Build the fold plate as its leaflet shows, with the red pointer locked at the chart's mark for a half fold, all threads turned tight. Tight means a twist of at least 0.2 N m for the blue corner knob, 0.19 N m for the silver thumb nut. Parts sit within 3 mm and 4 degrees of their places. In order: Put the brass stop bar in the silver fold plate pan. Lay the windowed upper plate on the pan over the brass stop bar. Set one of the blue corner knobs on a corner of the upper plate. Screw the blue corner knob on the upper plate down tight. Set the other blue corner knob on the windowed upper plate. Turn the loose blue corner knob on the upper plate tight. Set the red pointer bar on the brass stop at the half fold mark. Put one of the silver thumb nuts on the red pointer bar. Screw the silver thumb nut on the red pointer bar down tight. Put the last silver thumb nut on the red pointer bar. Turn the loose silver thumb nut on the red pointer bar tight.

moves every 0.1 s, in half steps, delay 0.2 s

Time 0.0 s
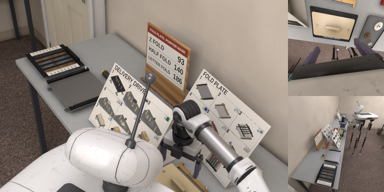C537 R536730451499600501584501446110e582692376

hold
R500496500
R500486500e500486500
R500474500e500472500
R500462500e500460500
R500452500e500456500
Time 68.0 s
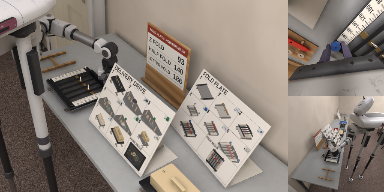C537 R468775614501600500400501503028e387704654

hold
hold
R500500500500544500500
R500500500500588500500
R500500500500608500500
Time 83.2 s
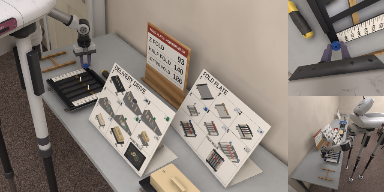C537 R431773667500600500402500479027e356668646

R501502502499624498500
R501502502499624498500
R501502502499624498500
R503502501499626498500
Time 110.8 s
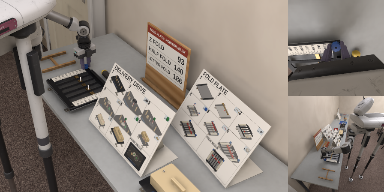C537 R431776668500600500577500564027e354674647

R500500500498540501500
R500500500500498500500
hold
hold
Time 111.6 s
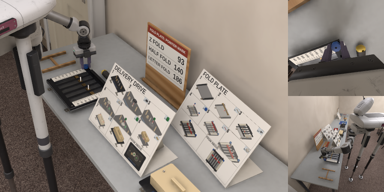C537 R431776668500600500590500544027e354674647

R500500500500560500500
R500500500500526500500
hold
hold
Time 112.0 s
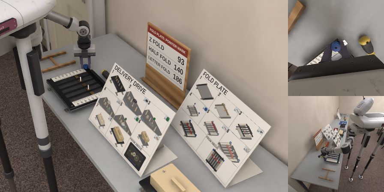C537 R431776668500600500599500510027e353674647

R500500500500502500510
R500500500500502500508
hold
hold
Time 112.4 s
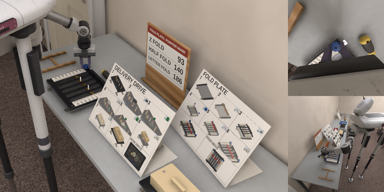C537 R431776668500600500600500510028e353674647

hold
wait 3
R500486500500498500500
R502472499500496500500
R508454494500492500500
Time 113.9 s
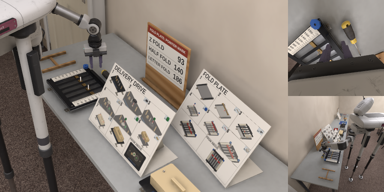C537 R449766651500600500597500524035e367668650

R607508407499484498500
R605508408499484498500
R605508408500482500500
R605508408500482500500
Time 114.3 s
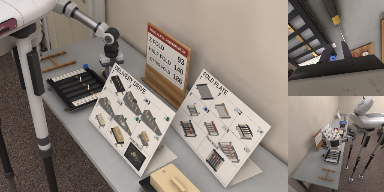C537 R471767631500600500593500536035e391671654

R605508408499484498500
R599508413499484498500
R589506421499486498500
R571504437500488500500
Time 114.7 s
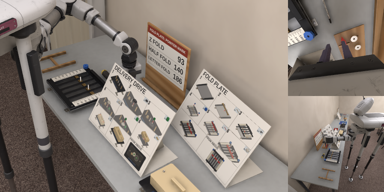C537 R492769612500600500588500548035e418676650

R553504454500492500500
R534502471499494498500
R520502482
R510500493
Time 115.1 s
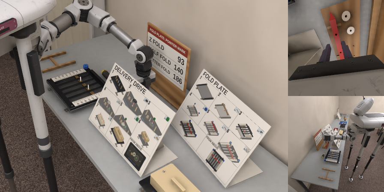C537 R508771598499600500583501555035e436680643

hold
R500500500
hold
hold
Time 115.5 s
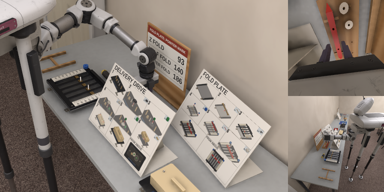C537 R510771595500600499583500556035e438681641

R500508500500500500493
R500518500
R502532499500498500500
R503540501
R503540501
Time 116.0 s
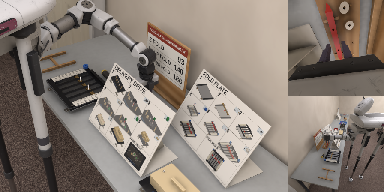C537 R510773595500600499582500557028e439682641

R500532500
R499522498
R500514500
R500508500
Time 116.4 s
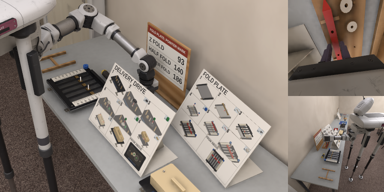C537 R511781595500600499582500557028e440686641

hold
R500500500
R500500500500500500472
hold
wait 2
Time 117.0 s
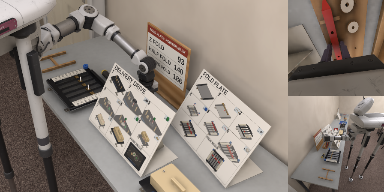C537 R511782595500600499582500557028e440687641

hold
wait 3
R500486500
R500470500
R498446501
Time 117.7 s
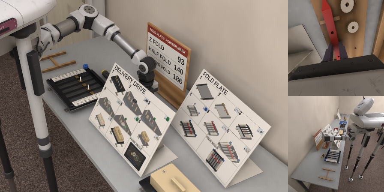C537 R510782595500600499582500557019e440687641

R494430506
R477434517
R456454532
R431478553
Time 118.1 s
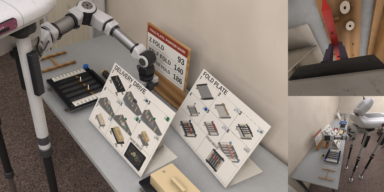C537 R510772596501600499582500557019e438681642

R410496568
R395504576
R388504575
R381504570501500502500
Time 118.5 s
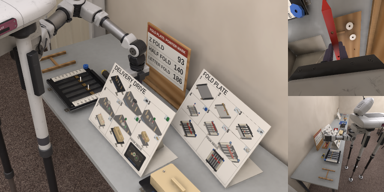C537 R497766606501600499582500557019e423675648

R377504563
R374504553
R372504545
R377504538
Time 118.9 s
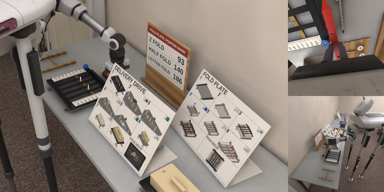C537 R473767621501600500582500557019e396671654

R390502531
R413502524
R435502519
R459502513
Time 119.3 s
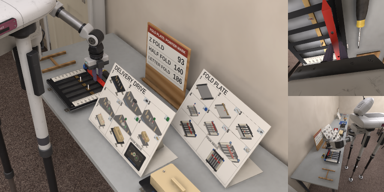C537 R448767630501600500582500557019e370666650

R477502508
R488500504
hold
hold
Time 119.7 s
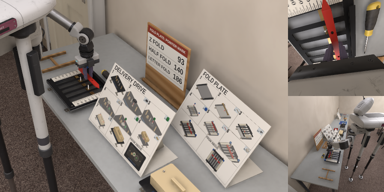C537 R438768633501600500582500557019e360664647

hold
hold
R499500498
R495502496
R492504493
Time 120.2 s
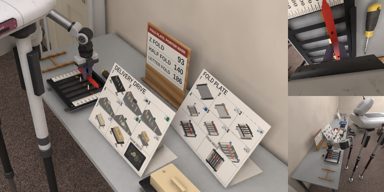C537 R437768633500600500582500557019e360664647

R490504494
R490502494
R490504494
R490504494
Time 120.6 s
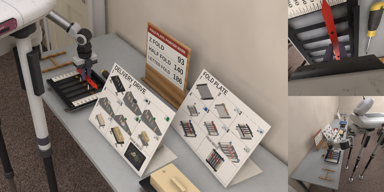C537 R436768632500600500582500557019e359664646

R490506494
R493506495
R495508496
R496508497
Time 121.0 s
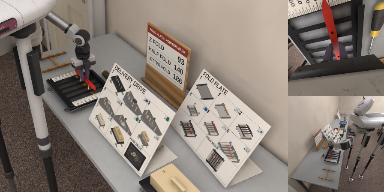C537 R434769630500600500582500557019e357664646

R497510499
R500512500
R500512500
R500510500500498500500
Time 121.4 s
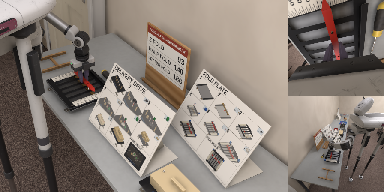C537 R433771630501600499582500557019e357665646

R500510500
R502510499
R500512500
R500512500500498500500
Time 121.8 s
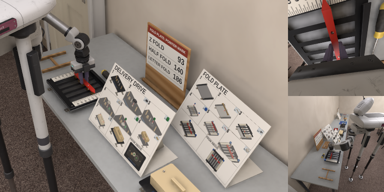C537 R433774630501600499582500558019e358667647

R500510500
R500508500
R500506500
hold
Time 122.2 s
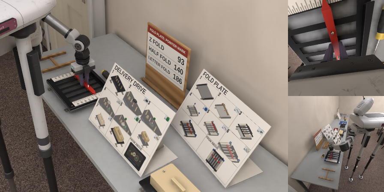C537 R433776630501600499581500558019e358669647

R500500500
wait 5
R500500500500500500510
hold
hold
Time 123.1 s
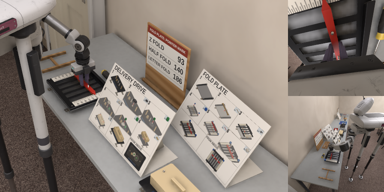C537 R433776630501600499581500559019e358669648

hold
hold
hold
R500486500
R500472500
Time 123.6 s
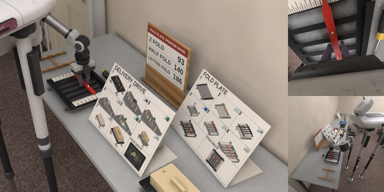C537 R433776630501600499581500559029e358669648

R509452500500490500500
R521444498500478500504
R546458493500454500500
R570482490500430500500
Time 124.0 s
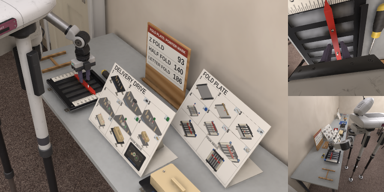C537 R435769630501600499578500562029e358666646

R592500490500408500500
R605508489500394500500
R612510486500388500500
R612510486500386500500
